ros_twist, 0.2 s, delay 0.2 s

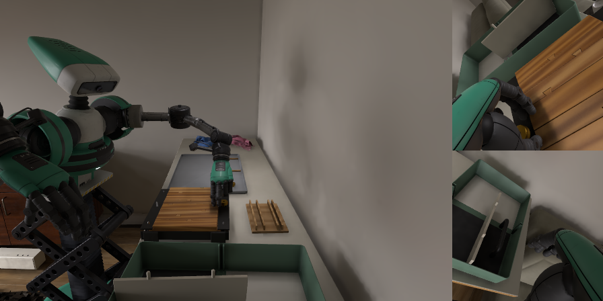R 399 -521 299, 0 0 -100, 100 -2 0, 96, tips 15 -12 123, 21 106 124, 4 106 125, -13 107 122, -28 104 102. L 585 -45 113, 1 -1 -100, -17 98 -1, 29, tips 15 -25 124, 24 -68 125, 6 -69 125, -10 -41 66, -21 -39 60. Base. Camera 767 -884 566, -17 94 -30, 98 18 0

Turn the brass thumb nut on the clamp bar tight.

right_twist: {linear: {x: 0.000, y: 0.000, z: 0.000}, angular: {x: 0.00, y: 0.00, z: 0.00}}
right_gripper: {position: 0.096}
right_thumb: {thumb_x: 0.000, thumb_y: 0.000, thumb_z: 0.000}
right_index: {index_x: 0.000, index_y: 0.000, index_z: 0.000}
right_middle: {middle_x: 0.000, middle_y: 0.000, middle_z: 0.000}
right_ring: {ring_x: 0.000, ring_y: 0.000, ring_z: 0.000}
right_little: {little_x: 0.000, little_y: 0.000, little_z: 0.000}
left_twist: {linear: {x: 0.105, y: -0.005, z: -0.003}, angular: {x: 0.00, y: 0.00, z: 0.00}}
left_gripper: {position: 0.030}
left_thumb: {thumb_x: 0.000, thumb_y: 0.000, thumb_z: 0.000}
left_index: {index_x: 0.000, index_y: 0.000, index_z: 0.000}
left_middle: {middle_x: 0.000, middle_y: -0.004, middle_z: 0.005}
left_ring: {ring_x: 0.000, ring_y: 0.000, ring_z: 0.000}
left_little: {little_x: 0.000, little_y: 0.000, little_z: 0.000}
cmd_vel: {linear: {x: 0.001, y: -0.002}, angular: {z: 0.00}}
